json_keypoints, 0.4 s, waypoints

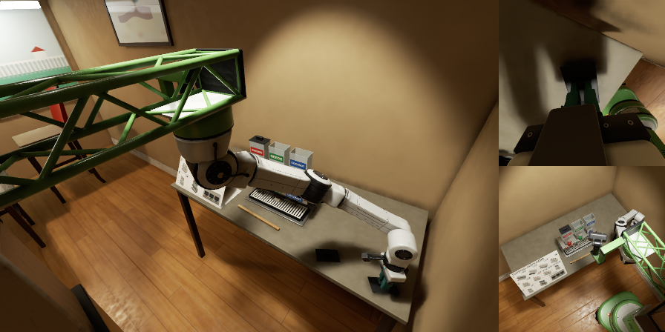R 653 -458 26, 0 0 -100, -85 -52 0, 13. Base. Camera 31 -394 890, 62 55 -55, 62 -78 -8
{"arm": {"points": [653.0, -457.5, 145.8, 667.2, -449.1, 25.8, 639.2, -466.3, 25.8]}, "base": [0.0, 0.0, 0.000]}

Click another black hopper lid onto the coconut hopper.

{"arm": {"points": [668.0, -361.8, 245.9, 677.5, -358.0, 125.9, 659.5, -366.7, 125.9]}, "base": [-0.1, -0.1, 0.000]}
